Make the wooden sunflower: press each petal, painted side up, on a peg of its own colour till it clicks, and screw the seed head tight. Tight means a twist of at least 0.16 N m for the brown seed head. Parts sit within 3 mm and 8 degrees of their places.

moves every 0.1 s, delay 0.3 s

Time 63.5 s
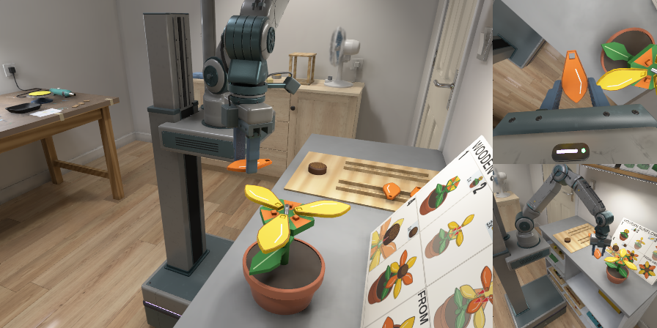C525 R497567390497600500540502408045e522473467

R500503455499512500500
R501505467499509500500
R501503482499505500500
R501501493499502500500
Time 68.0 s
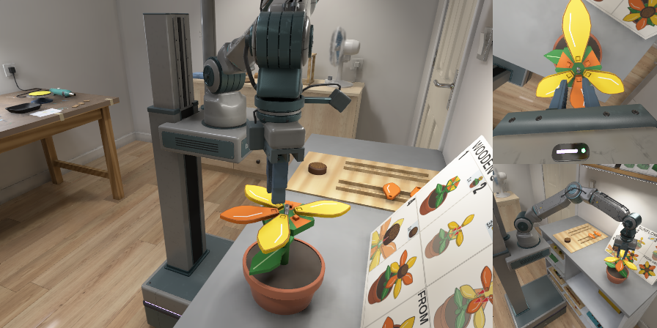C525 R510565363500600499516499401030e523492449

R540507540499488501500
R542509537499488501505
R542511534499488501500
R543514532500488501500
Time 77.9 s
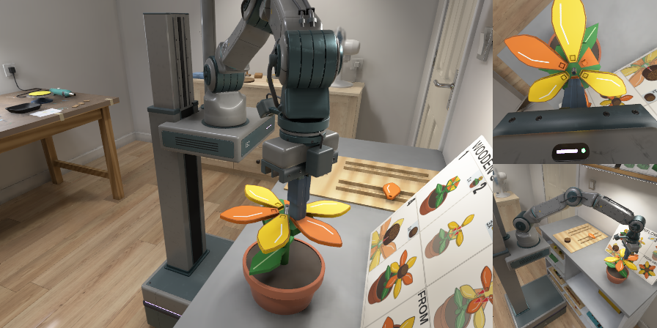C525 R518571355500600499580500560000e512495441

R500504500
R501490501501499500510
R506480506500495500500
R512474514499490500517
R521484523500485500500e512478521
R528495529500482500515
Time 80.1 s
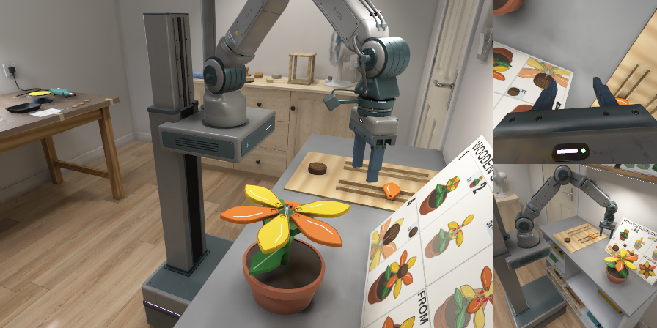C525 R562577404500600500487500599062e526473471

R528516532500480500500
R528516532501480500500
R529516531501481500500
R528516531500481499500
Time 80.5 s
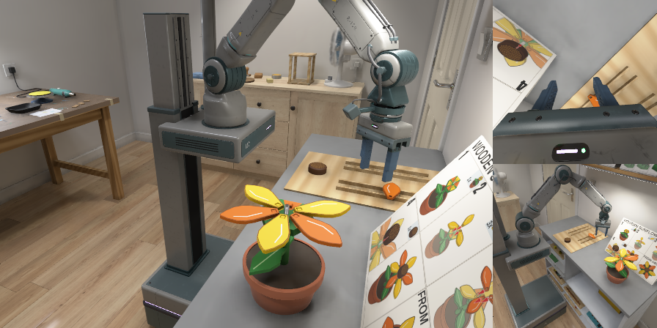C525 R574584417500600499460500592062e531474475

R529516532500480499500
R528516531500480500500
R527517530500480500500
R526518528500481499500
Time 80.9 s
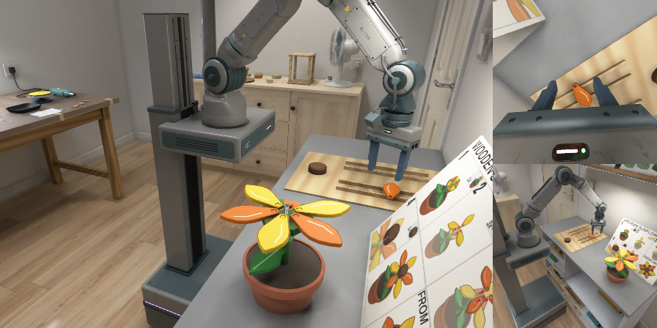C525 R585590430500600500436500577062e536476477

R519518522500484499500
R512517513500487500500
R505511506
R501504502500498500500
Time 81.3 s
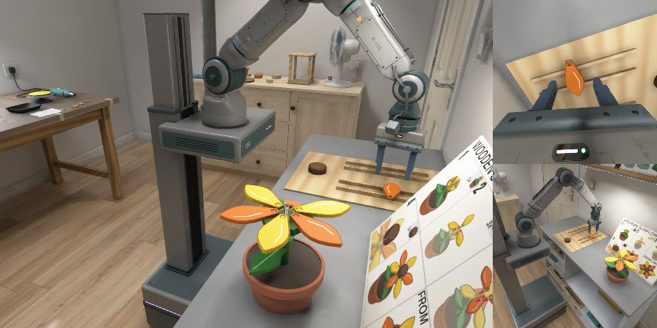C525 R597598443500600500417500556062e542480479

hold
hold
hold
hold
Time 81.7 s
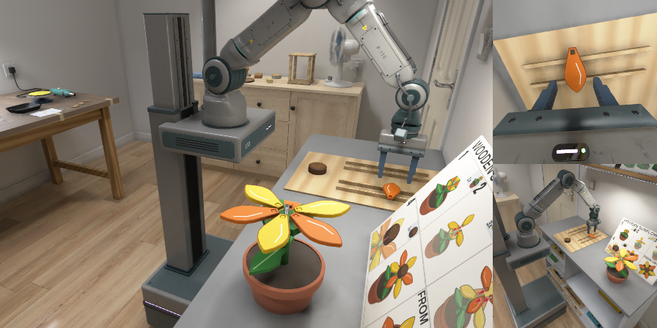C525 R600602446500600500411500545062e545483479

R500500499
R500500499
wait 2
R500509500500499500497
R500518501
R500521501500499500500
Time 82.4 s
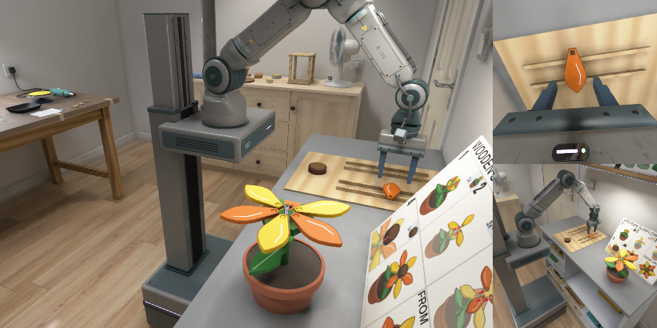C525 R600602446500600500411500545062e545483479

R500516500
R499510500
R500504500500500500473
hold
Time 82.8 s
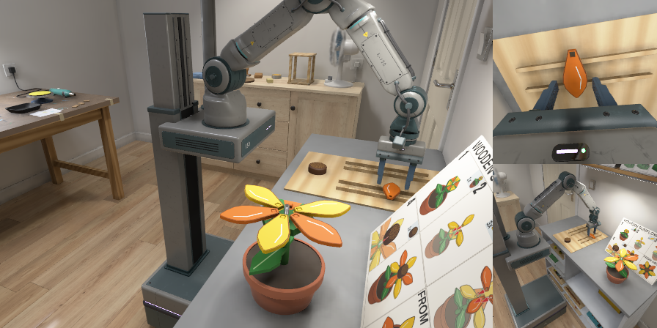C525 R600608446500600500410500544059e547486478

R500499500
hold
hold
hold
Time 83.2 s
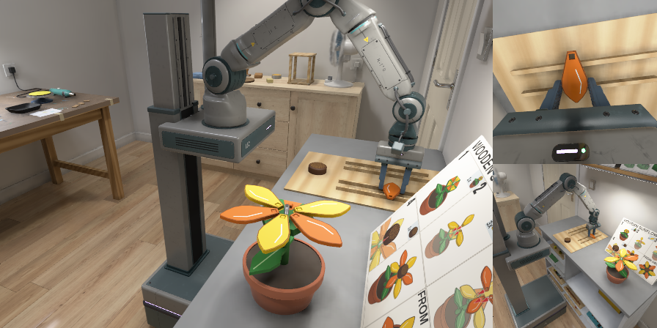C525 R600611446500600500410500544045e548488477

R497484497e494489505
R492469493
R480464482500499499500
R468471473
R462475466
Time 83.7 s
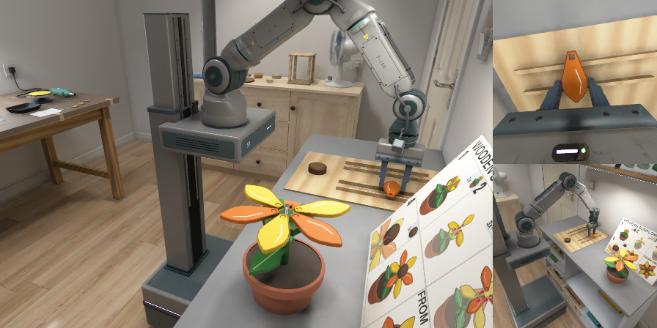C525 R599606445500600500410500544045e547486477

R461476466501499500500
R462477466
R462477466
R462476466500499500500
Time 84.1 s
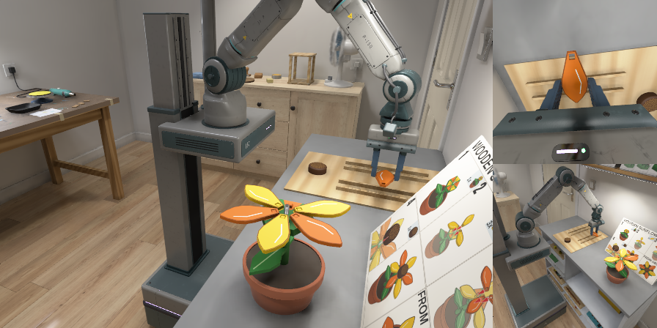C525 R586594434501600501410500543045e536477475

R462476466
R462477466500499500500
R462477466
R462477466501499500500
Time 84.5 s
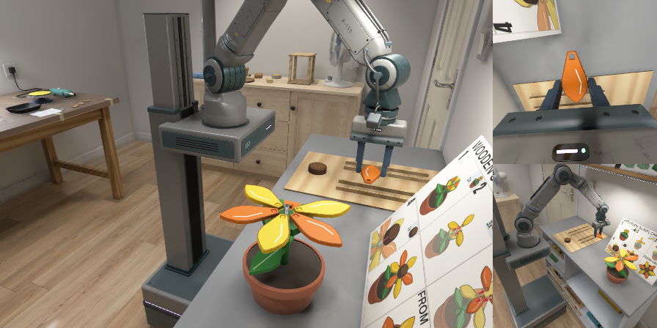C525 R570585420501600501409500542045e524472471

R462477466e482497493
R461478465
R461480465500499500500
R460484464
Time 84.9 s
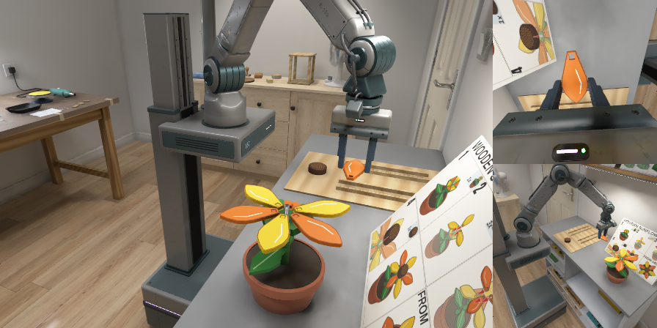C525 R555575406501600502409500541045e514469467

R459489464
R459493464500499500500
R460497464
R466502469501499500500
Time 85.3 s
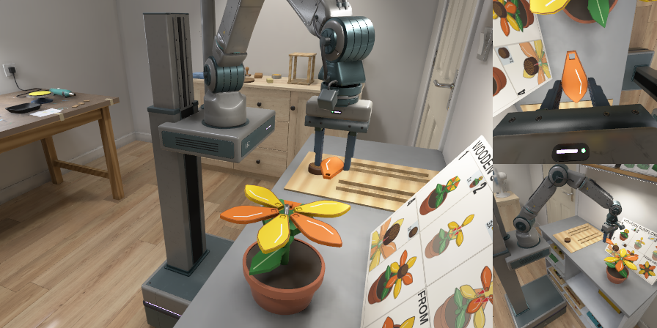C525 R538567392501600503408500540045e506469463

R475505477
R486504488500500500500
hold
hold
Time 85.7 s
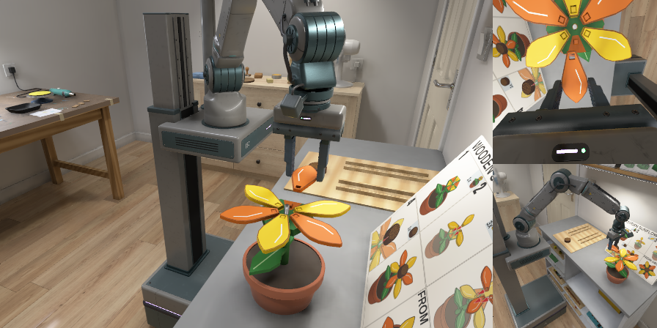C525 R523567378501600504408500539045e500474455

hold
hold
hold
hold
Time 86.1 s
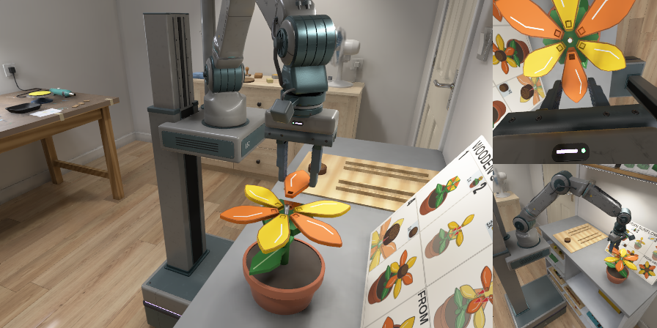C525 R521568376501600504408500539045e498475453

R501500501
hold
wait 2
R500505499
R500510499
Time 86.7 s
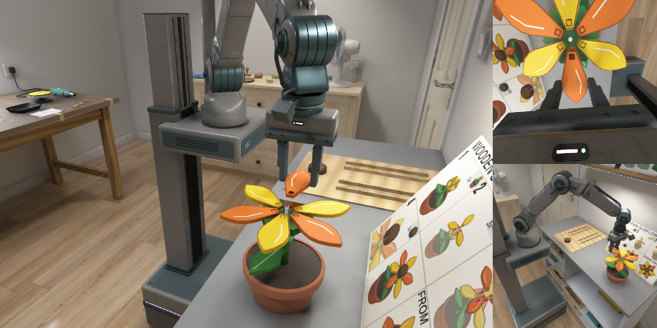C525 R521568377501600504408500539045e499475453

R500511499
R500507500
R500505501
R500505501
R500506500
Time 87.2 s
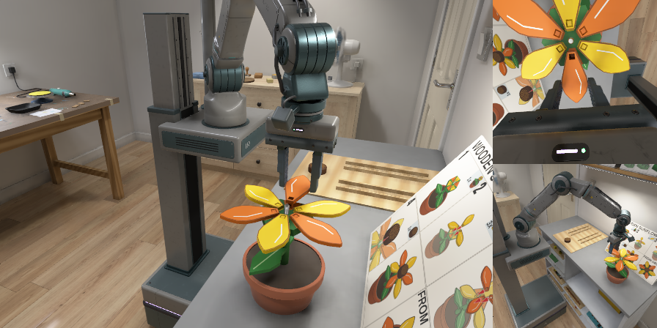C525 R521571376501600504408500539045e499476452

R500505500
R500503500
R500503500
hold
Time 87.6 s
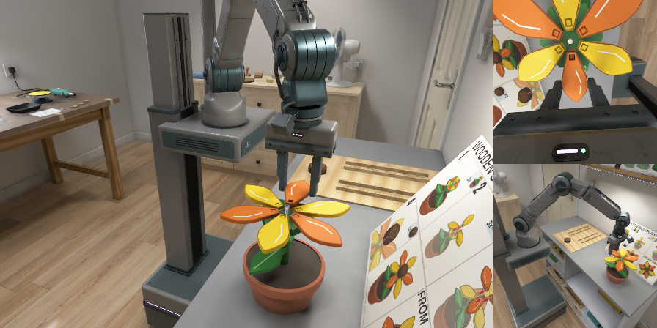C525 R521573376501600504408500539045e499477451

R500502500
R500502500500500499510
hold
hold
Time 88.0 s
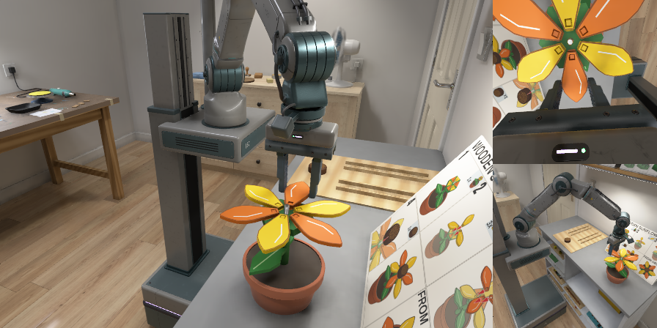C525 R521573376501600504408500539045e499477451

hold
R500498500
R500492500
R499487499
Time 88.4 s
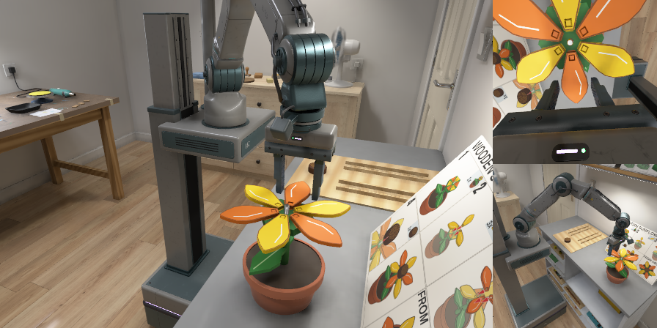C525 R521574376502600504408500539055e499477451

R496488491499500501500
R492494481498500501460
R490499476498500501460
R490500477497500501460
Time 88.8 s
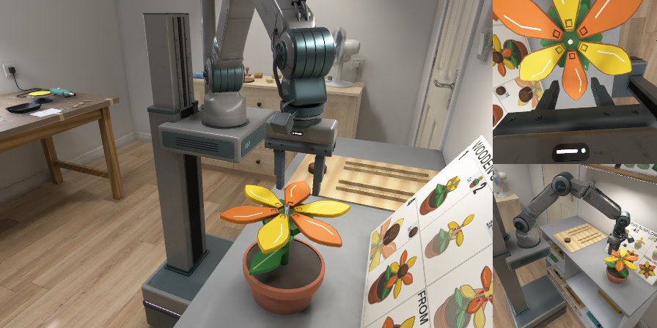C525 R521571376502600504408500539055e498476452

R493503485
R497506493
R499510498
R500512500
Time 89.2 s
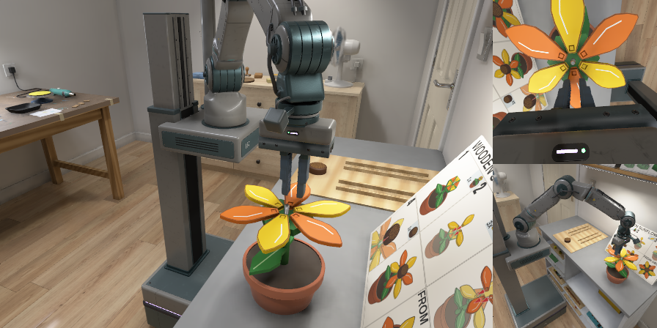C525 R517569368500600501408500539015e498480448

R500512500
R501515500
R501516500
hold
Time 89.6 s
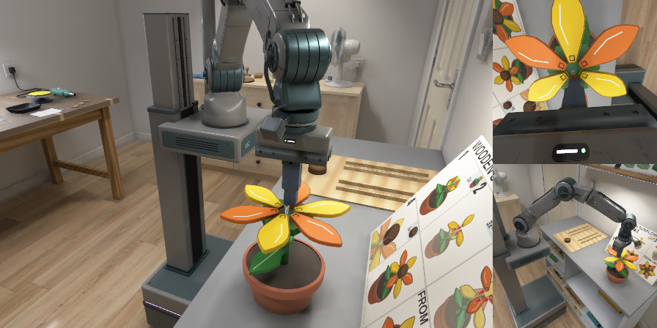C525 R516572366500600500408500539000e498482446

hold
R501503500
R501490502501500500513
R504479510500498500500
R507474523499496500535
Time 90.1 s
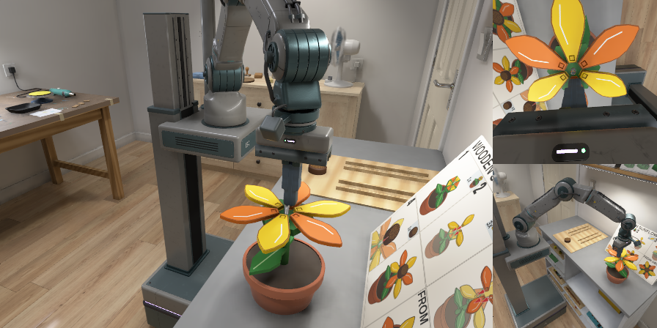C525 R516572366500600499408500539000e498482446

R513484538500494500500
R516496548500493500520
R518503554500492500500e505472535
R519505556500492500511
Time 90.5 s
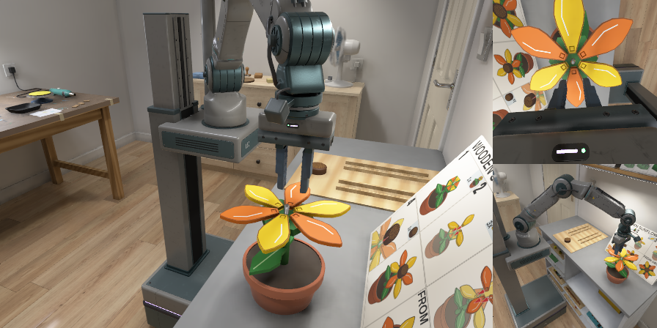C525 R518565370500600500407500536041e498477451

R519509555501492500500
R518512553501492500504
R517515553500492500500
R517517553500492500500
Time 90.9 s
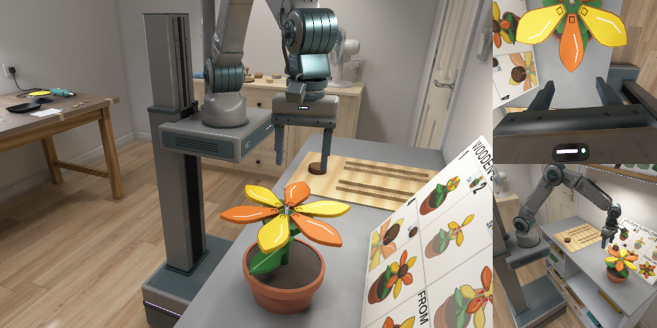C525 R525565391500600499404500526072e499466465

R517519552500492500500
R517520551501492500500
R517521551501492500500
R517520552500493500500
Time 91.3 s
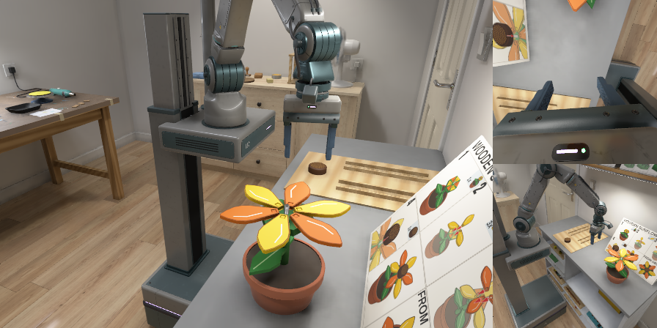C525 R532571413500600499401500515076e500459476

R517520552500493500500
R517520552500492500500
R517521551500492500500
R517521551500492500500
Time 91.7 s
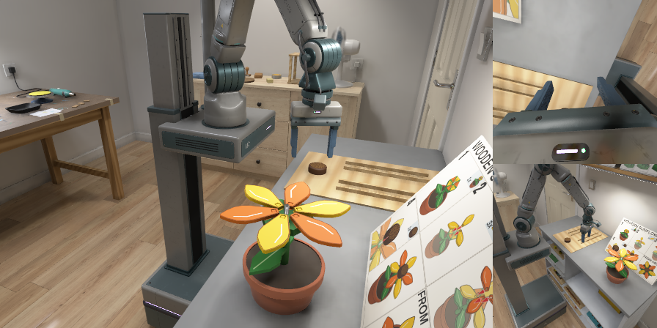C525 R539580435500600500400500504076e502457483

R517521552501492500500
R517521551501492500500
R517521551500492500500
R517522549500493500500
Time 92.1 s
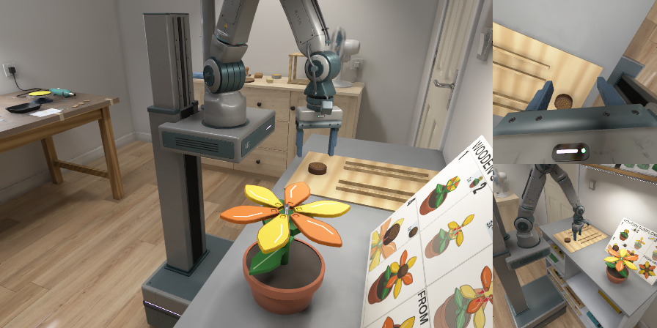C525 R546588456500600499400500493076e508456487

R513523539500493500500
R508522526501494500500
R504514513
hold
